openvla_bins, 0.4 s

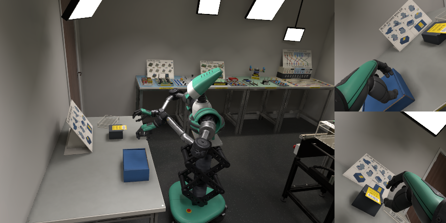R -263 60 1962, -81 59 6, -54 -71 -45, 26, tips 15 26 124, 24 67 126, 6 67 125, -10 40 66, -21 39 59. L -165 182 1633, -27 90 36, 96 21 19, 42, tips 15 -18 124, 24 -75 125, 6 -75 125, -10 -40 66, -22 -39 60. Base. Camera 1845, 7 -92 -40

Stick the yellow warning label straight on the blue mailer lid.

128 128 128 128 128 128 68 128 128 128 128 128 128 128 128 128 128 128 128 128 128 128 128 128 128 129 128 127 111 128 128 128 128 128 128 128 128 128 128 128 128 128 128 128 128 128 128
